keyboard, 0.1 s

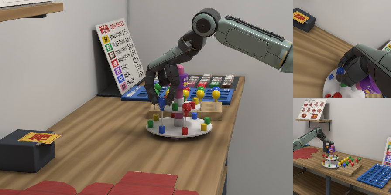R 41 348 1394, -3 100 0, -85 -3 53, 20, tips 19 36 148, 30 75 150, 8 76 149, -13 51 68. Base. Camera 1324, 0 24 97, 100 2 0

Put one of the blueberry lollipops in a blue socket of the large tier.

> d1 f4 s1 x15
